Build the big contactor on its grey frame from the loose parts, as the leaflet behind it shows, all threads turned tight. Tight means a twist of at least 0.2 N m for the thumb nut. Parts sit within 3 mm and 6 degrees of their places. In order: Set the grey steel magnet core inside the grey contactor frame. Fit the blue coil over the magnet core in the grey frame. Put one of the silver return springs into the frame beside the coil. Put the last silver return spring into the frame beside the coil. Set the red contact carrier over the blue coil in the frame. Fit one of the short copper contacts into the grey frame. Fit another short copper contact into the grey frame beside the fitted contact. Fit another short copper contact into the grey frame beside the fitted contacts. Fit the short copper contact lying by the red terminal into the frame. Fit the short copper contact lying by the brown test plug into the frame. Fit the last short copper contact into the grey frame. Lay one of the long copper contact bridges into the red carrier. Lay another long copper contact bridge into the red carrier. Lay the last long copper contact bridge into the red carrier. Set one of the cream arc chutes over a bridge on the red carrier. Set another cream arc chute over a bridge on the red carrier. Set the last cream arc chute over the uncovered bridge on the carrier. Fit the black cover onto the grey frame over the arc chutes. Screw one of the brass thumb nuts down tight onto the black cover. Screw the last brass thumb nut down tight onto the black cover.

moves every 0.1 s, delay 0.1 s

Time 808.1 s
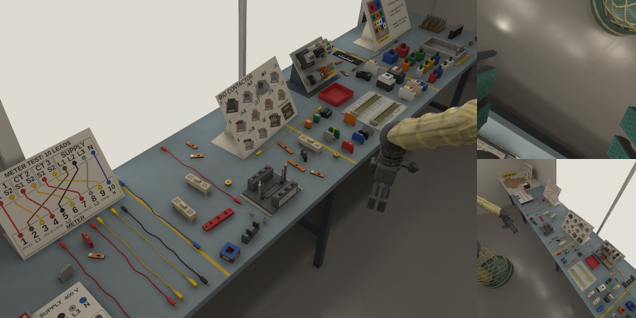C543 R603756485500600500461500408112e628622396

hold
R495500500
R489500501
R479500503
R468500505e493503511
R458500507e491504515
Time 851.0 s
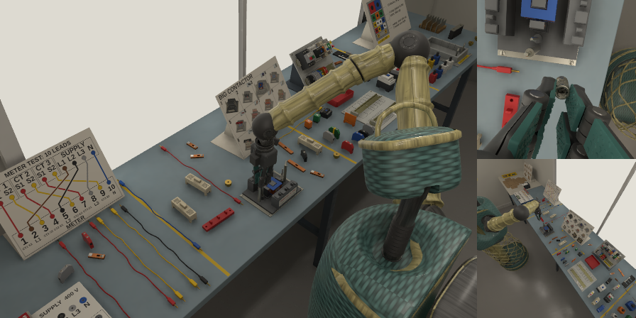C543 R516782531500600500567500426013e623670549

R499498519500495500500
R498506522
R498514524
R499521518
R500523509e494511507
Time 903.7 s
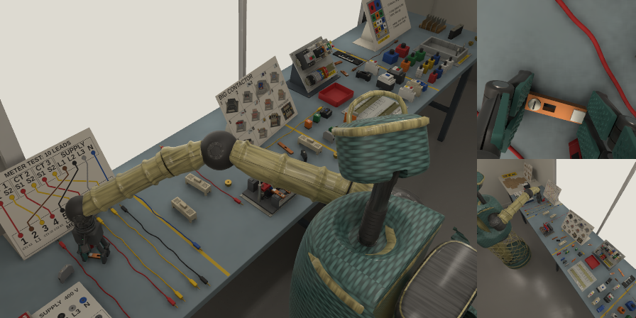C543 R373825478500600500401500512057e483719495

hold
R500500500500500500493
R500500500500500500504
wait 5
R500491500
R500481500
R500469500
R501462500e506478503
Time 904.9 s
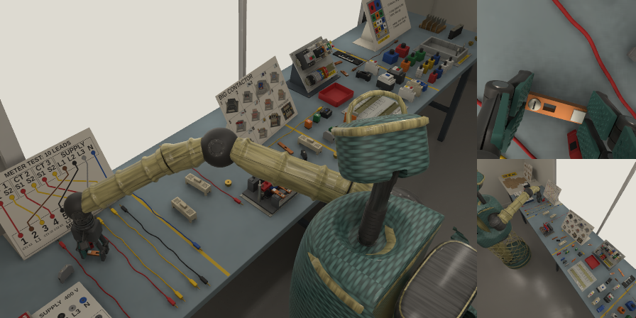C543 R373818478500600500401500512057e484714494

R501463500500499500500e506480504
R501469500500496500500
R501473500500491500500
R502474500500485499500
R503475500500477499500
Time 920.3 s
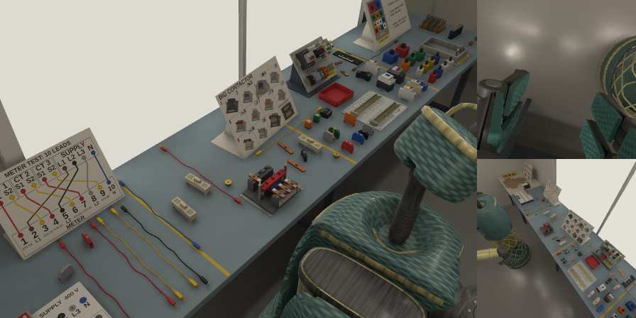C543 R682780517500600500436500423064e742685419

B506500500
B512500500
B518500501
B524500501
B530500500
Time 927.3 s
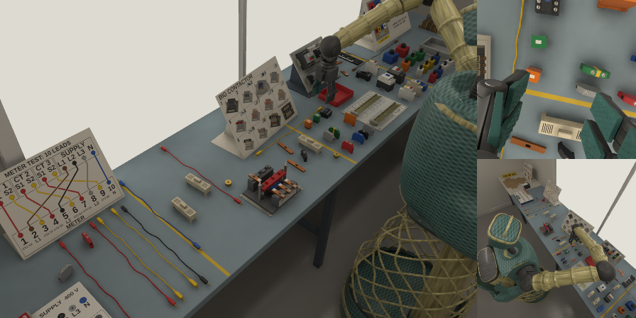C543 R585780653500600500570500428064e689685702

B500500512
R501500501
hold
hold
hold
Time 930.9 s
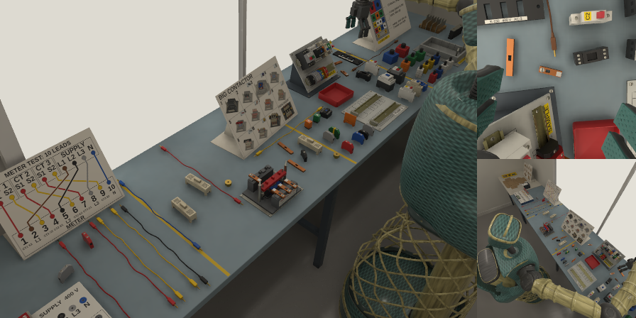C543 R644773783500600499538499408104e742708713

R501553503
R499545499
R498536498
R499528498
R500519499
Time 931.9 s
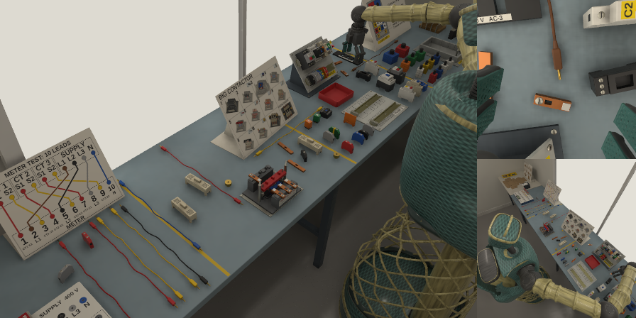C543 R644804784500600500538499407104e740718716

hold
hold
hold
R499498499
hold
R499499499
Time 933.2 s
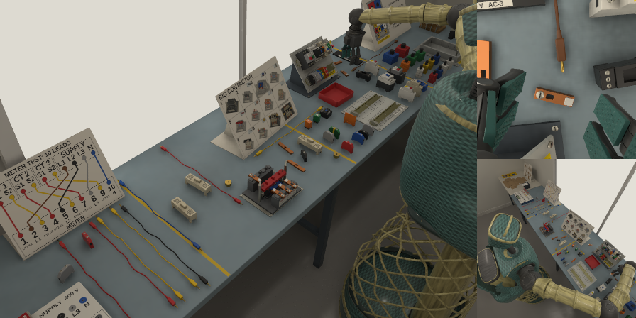C543 R639809782500600500541500409066e735719717

R494526496500498500500
R499525498e496512502
R499522499e497512502
R500517500
R498510499
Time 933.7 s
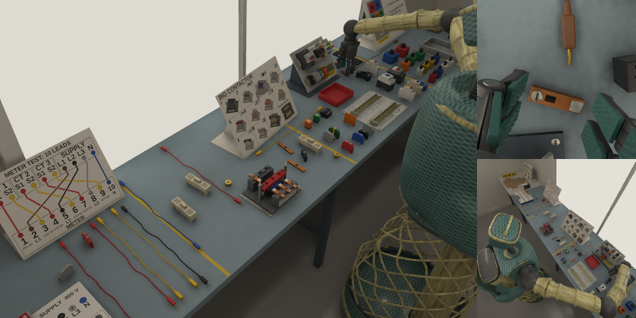C543 R637822780500600500543500410066e732724718

R500505499
hold
hold
R499499499500500500485
hold
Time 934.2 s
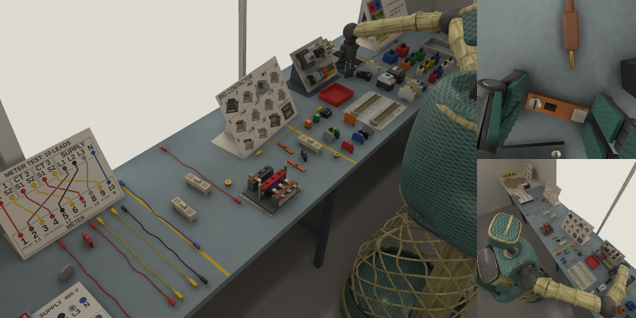C543 R637825781500600500543500409066e731725718

hold
hold
hold
R500500499500500500493
R500500499500500500504
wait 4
R500491499
R500481499
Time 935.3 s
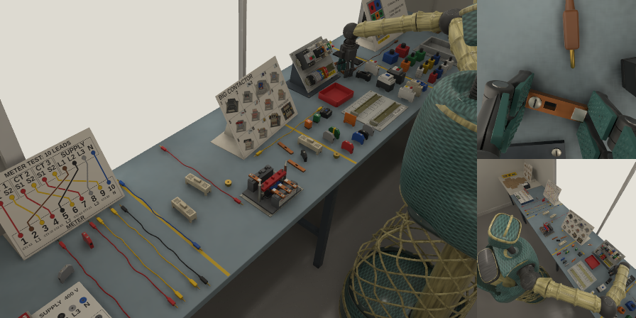C543 R637824780500600500542500409057e732724718

R499467500
R499456499e508486497
R500446498e510483496
R501441497e511478494
R504442491e515478493
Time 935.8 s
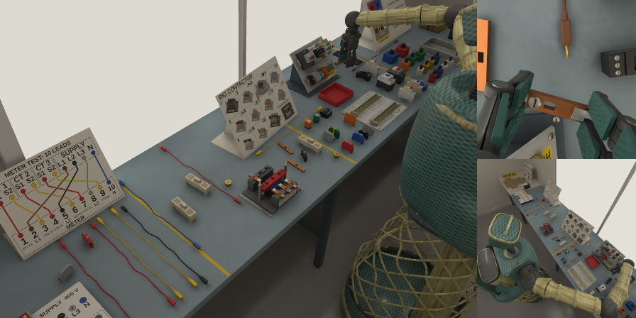C543 R637802780500600500543500409057e737715716

R508449483e521481492
R514463473e528488492
R518477464499499500500e536496491
R517491454499498500500
R512499447499498500500
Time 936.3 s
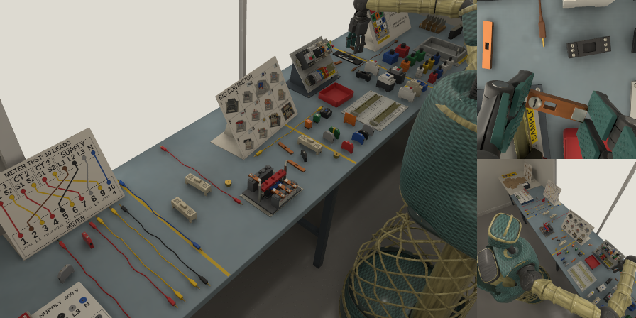C543 R644782767500600501543501410057e753710711

R499502442499498500500
R485503439499498499500e505498498
R474502440499497499500e490496502
R467502443499497500500e483491503
R464501445499497500500e475487504
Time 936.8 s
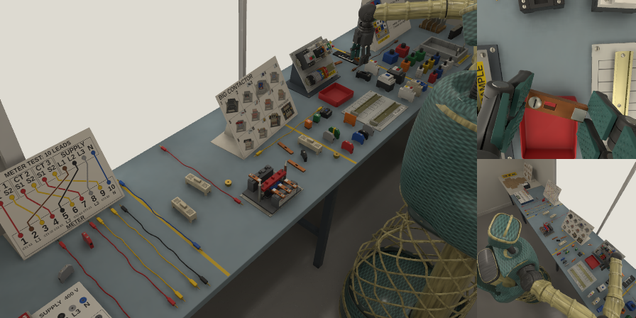C543 R639783736500600501547500412057e755708710

R462501445499496500500e468487505
R460501446499496500500e464487505
R460501446500496501500e461487504
R460501446500496501500e458487503
R461501447499496501500e455487501
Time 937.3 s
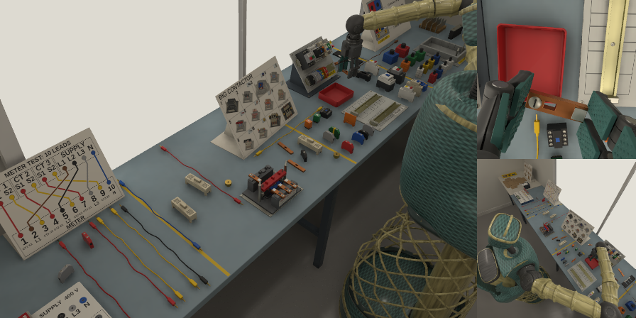C543 R619784707500600501553501415057e735700712

R460501447499496500500e452487500
R460502446499496500500e449489498
R460502446500495501500e448489496
R461501447500496501500e449490494
R462500447499496500500e446491491
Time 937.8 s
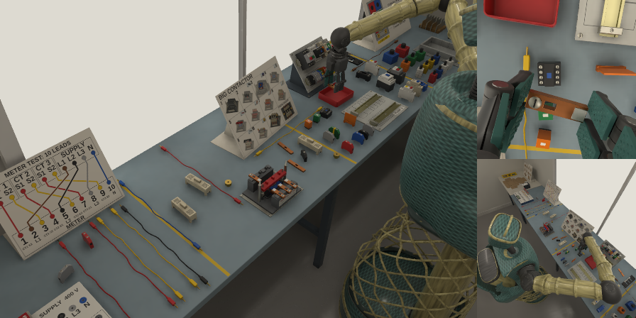C543 R598784678500600501560501420057e707693710

R461501447499496500500e446492489
R460501448499496501500e445493486
R461501447500496501500e445494483
R462501447500496501500e445496481
R461501447499496501500e445497478
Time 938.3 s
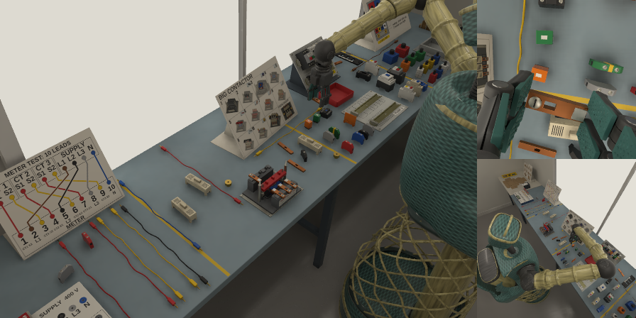C543 R578785649501600501566500424057e677689701

R461501448499496501500e446498475
R461501447500496501500e447500473
R461500447500497500500e448502471
R462501448500498500500e450503469
R462501448500498501500e452503466
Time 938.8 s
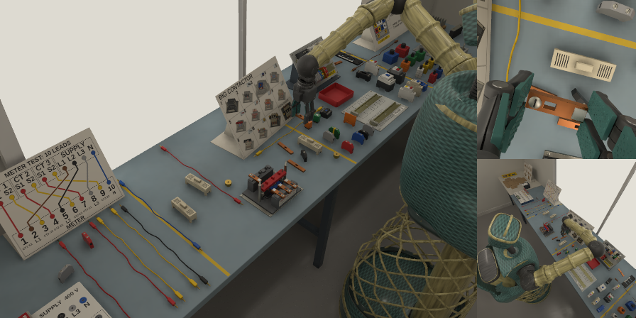C543 R558785621501600500570500429057e648689686

R461501448500498501500e454504464
R461500448499498501500e455506462
R461501448499498501500e457507460
R462501448e459508458
R462501448500499501500e461509456
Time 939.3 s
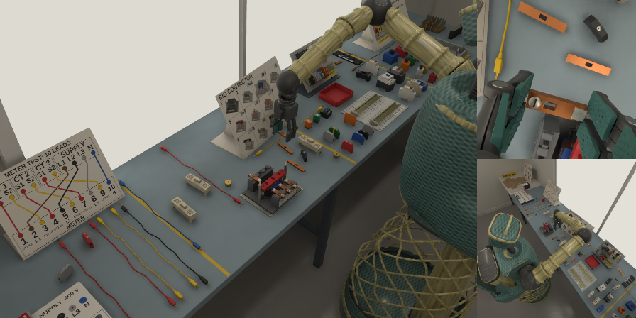C543 R537786592501600500573499431057e623693664

R464503451e464511456
R467506455e468513458
R472513463e474515465
R478520472e479517473
R487524485e486516484
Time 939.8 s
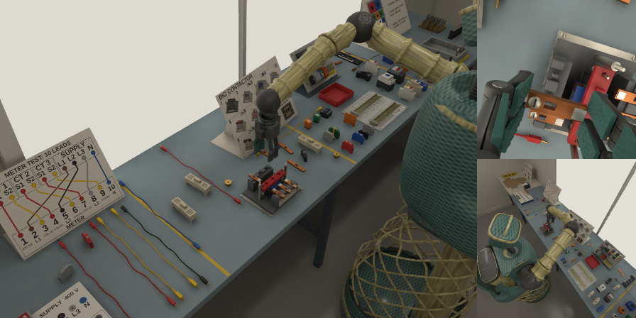C543 R520791568501600500573499432057e607700643

R494524494e492515494
R499519499
R500512501
R500506501
hold
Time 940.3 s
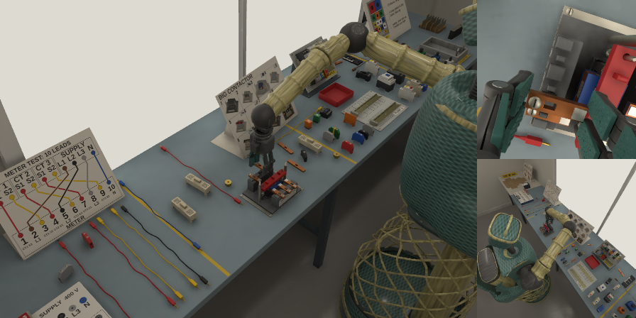C543 R518801565500600500573500432057e605705641

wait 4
R501500500
hold
hold
hold
R501505502
R502511503
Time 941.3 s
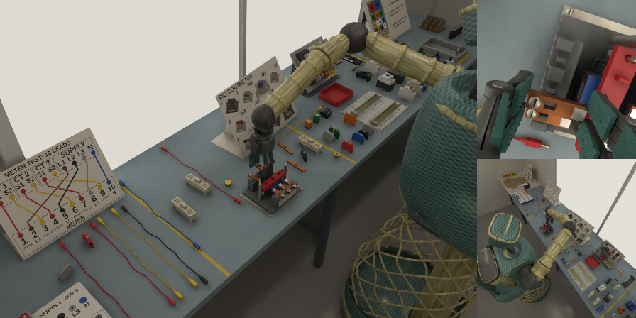C543 R518801565500600500573500432057e605705641

R502513502
R501511500
R500509499
R500507500e499506501
R500507500e499506501
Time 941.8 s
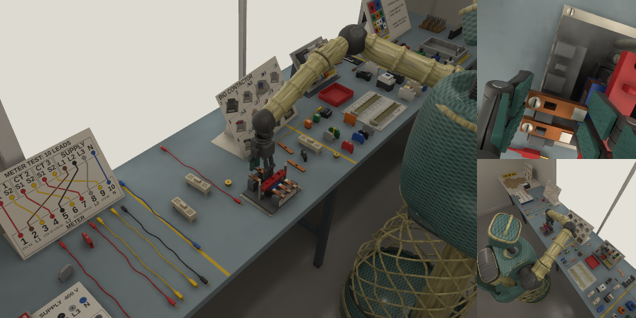C543 R519807566500600500573500432057e604708641

R501507500e498506500
R501504500
hold
hold
R500500500501500500510
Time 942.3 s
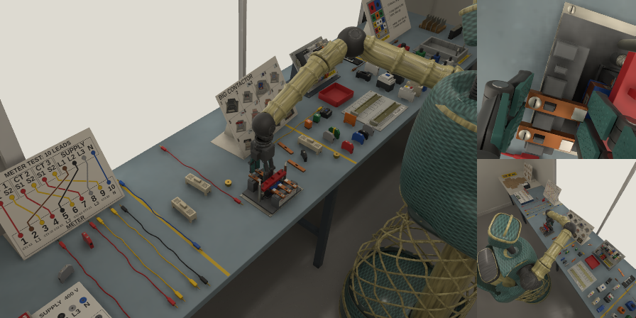C543 R519810566500600500573500432057e604710642

R500500500501500500507
R500500500500500500500
hold
hold
hold
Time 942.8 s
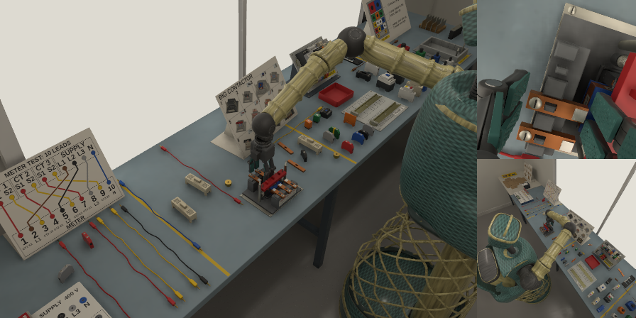C543 R519810566500600500573500432064e604710641

R500491500
R500482500
R500470500e505486502
R501463500e507482503
R501462502e508480503
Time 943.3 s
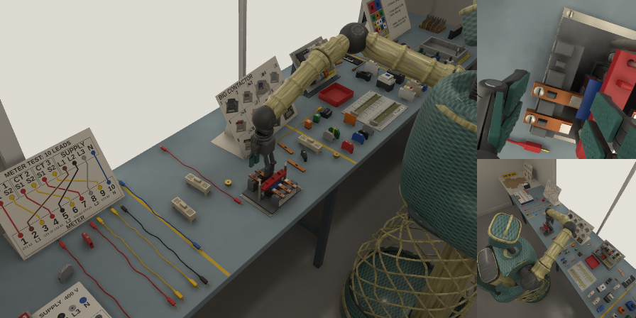C543 R519798566500600500573500432064e606703642

R504466505500500500540e509482506
R511471516500501500540e515482516
R518476529500501500540e522482527
R526482543500502500529e529484537
R531488550500503499500e534486543
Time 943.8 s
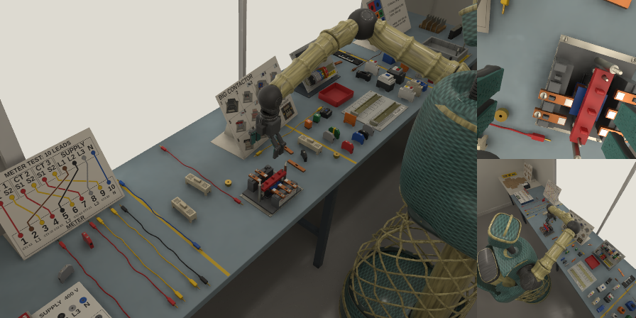C543 R526783578499600501572501431110e616693654

R532492553499503499500e537488544
R533494553500503499500e539490542
R534495554500505499500e541493541
R534495555500506499500e544492539
R534495555500506499500e545492536
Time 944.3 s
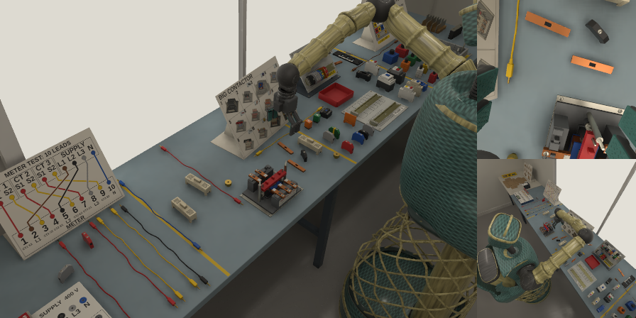C543 R544780608499600500566500425110e638688677

R534494554500506499500e545494533
R533494554500507499500e546496531
R533495554501507499500e547497529
R533495554501507499500e548498527
R532494555500507499500e549499525
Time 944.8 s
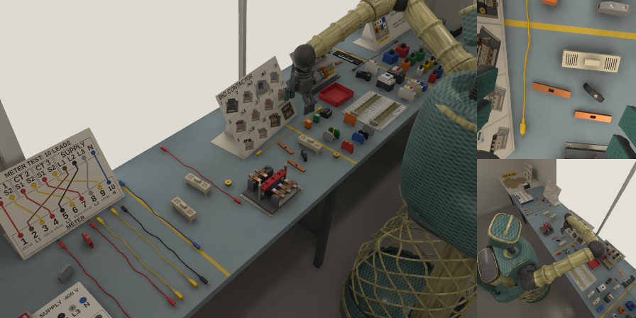C543 R562776637499600500557500418110e664685694

R530494556500507499500e548501522
R527493557500506499500e545502519
R523493558501506499500e541503516
R519491559501506500500e537504513
R514491560501506500500e531506511
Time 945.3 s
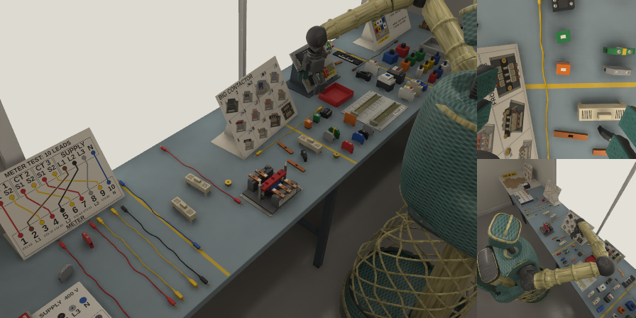C543 R575772669499600500546500411110e688687704

R510490562500505499500e524506508
R504490561500504499500e516506506
R499489561501504500500e509506504
R495489558e502506503
R494490554501502499500e496506502
